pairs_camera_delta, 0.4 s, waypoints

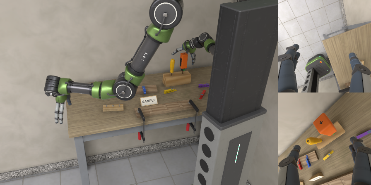R 298 -234 1889, -18 49 85, 92 40 -3, 126, tips 0 -75 146, 12 74 147, -12 74 147. L -393 102 1486, -5 80 60, 18 -58 79, 126, tips 0 75 145, 12 -74 147, -12 -74 147. Base. Camera 1038, -1 -85 -53

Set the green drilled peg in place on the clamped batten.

R: position x=+6 y=+0 z=-4 rotation rx=+0.2 ry=-0.2 rz=+0.3 thumb thumb_x=+0 thumb_y=+0 thumb_z=+0 index index_x=+0 index_y=+0 index_z=+0 middle middle_x=+0 middle_y=+0 middle_z=+0 | L: position x=+5 y=-2 z=-5 rotation rx=+0.1 ry=-0.2 rz=+0.2 | base forward=-2 left=+0 turn_left=-0.1
